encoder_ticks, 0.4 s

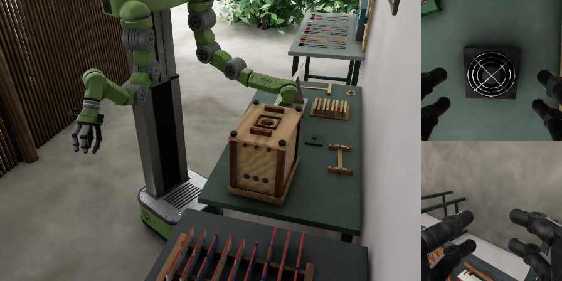R joints 62 -12 72 70 140 118 -40, 330 -665 351, 26 -51 -82, -39 72 -57, 37, tips 18 -26 147, 18 27 146, -18 26 147, -18 -26 146. L joints 9 12 46 30 146 106 -124, 574 278 76, 0 0 -100, 16 -99 0, 96, tips 19 56 147, 18 -56 147, -18 -56 147, -18 56 147. Torso joints 735. Base. Camera 1465 -1132 1085, -60 59 -54, 72 70 -4
2753,1917,2872,2845,3640,3393,1592,37,18,-26,147,18,27,146,-18,26,147,-18,-26,146,2154,2182,2568,2392,3713,3258,637,96,19,56,147,18,-56,147,-18,-56,147,-18,56,147,735,0,0,2048

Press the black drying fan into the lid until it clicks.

2752,1917,2872,2845,3640,3393,1592,37,19,-27,146,18,27,147,-18,26,147,-18,-26,146,2155,2195,2533,2388,3730,3222,654,96,19,56,147,18,-56,147,-18,-56,147,-18,56,147,735,0,0,2048
